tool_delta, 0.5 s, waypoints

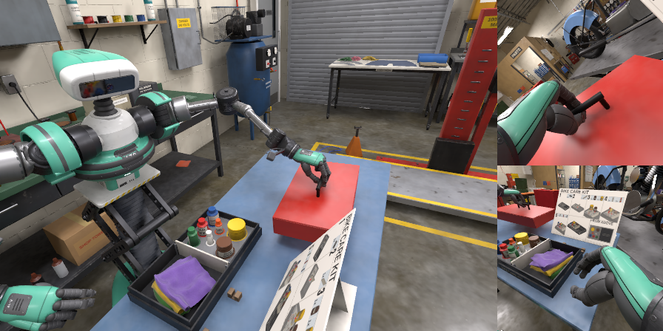R -397 523 364, 33 78 53, 93 -18 -32, 20, tips 15 29 124, 23 65 125, 7 64 125, -10 40 66, -21 39 60. L 224 510 751, 37 90 -21, -79 43 44, 0, tips 15 -46 121, 17 -55 125, 5 -46 121, -11 -43 56, -22 -42 51. Base. Camera 663, -3 49 87, 100 5 0

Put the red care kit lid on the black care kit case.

R500499500500500500501t500499500i500500500m500500500r500500500l500500500 L494518469500501503501t504474486i503519492m499508495r500500500l500500500 B500500500
